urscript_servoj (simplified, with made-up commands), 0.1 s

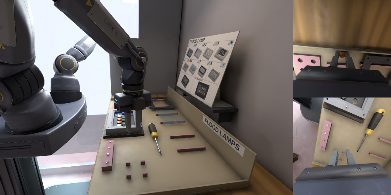R joints 27 27 32 116 -46 51 -79, 399 -227 119, 0 0 -100, 91 41 0, 25. L joints 29 40 7 95 -35 42 -87, 462 381 31, 0 0 -100, 100 1 0, 21. Torso joints 529. Base. Camera 369 -672 365, 15 94 -30, 99 -15 2
right: servoj([0.4681, 0.4749, 0.5613, 2.0331, -0.8017, 0.8894, -1.3763])
right: rq_move(197)
left: servoj([0.5077, 0.7009, 0.1268, 1.6586, -0.6167, 0.7355, -1.5261])
left: rq_move(207)
set_torso([0.529])
set_base([0.000, 0.000, 0.0000])

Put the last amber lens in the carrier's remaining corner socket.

left: servoj([0.4898, 0.6429, 0.1426, 1.6778, -0.5974, 0.7805, -1.5238])
left: rq_move(214)
